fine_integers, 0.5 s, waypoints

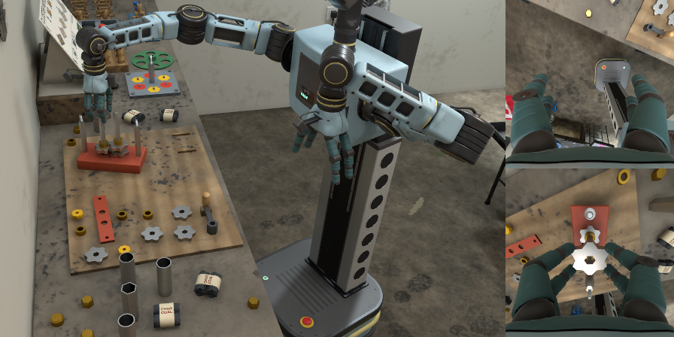R 599 -397 188, 0 0 -100, -62 -79 0, 40, tips 19 -28 131, 19 29 131, -19 29 131, -19 -29 131. L 377 294 364, 0 0 -100, 0 -100 0, 112, tips 19 66 131, 19 -66 131, -19 -66 131, -19 66 131. Base. Camera 1104 984 1051, -50 -64 -59, -81 58 6
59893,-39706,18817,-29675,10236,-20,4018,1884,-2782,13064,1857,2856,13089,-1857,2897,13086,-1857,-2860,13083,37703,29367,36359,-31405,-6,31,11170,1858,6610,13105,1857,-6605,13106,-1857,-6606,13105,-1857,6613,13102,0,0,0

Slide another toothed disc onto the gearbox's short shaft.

59857,-39720,13897,-29666,10226,-43,2526,1851,-1331,12685,1857,565,12405,-1857,550,12384,-1857,-568,12392,37662,29382,36368,-31404,-5,28,11170,1858,6610,13104,1857,-6605,13105,-1857,-6606,13105,-1857,6614,13102,1,-2,0
